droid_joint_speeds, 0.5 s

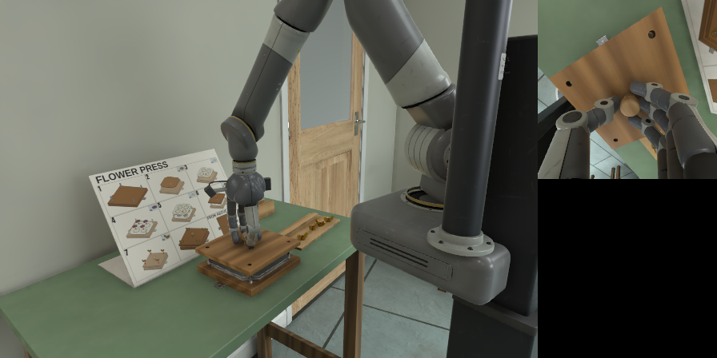R joints -58 26 -28 124 10 40 23, 425 237 893, 1 -1 -100, 95 -30 1, 24, tips 0 -21 175, 30 13 175, 0 26 179, -30 13 175. Torso joints 753. Base. Camera -293 671 1279, 79 -55 -27, -58 -81 -3

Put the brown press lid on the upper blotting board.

[0.06, 0.09, 0.07, 0.01, 0.10, -0.11, -0.03, 0.95, 0.000, 0.000, 0.000, 0.000, 0.000, 0.000, 0.000, -0.003, -0.002, 0.000, 0.000, 0.000, 0.000, 0.000, 0.000, 0.000]
